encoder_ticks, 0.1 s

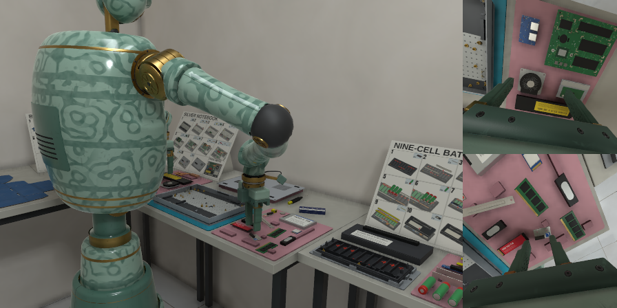R joints 28 73 -65 124 75 -80 -82, 279 -338 47, 1 -1 -100, -35 -94 0, 38. L joints 68 55 -94 114 90 -87 88, 376 250 84, 0 0 -100, 0 100 0, 101. Torso joints 400. Base. Camera -538 -1046 506, 70 68 -22, 70 -71 1
2369,2883,1305,3456,2897,1133,1112,38,2818,2675,982,3339,3077,1059,3048,101,400,0,0,2048

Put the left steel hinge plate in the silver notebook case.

2370,2883,1305,3456,2897,1133,1112,38,2799,2738,999,3293,3075,1107,2925,100,400,0,0,2048
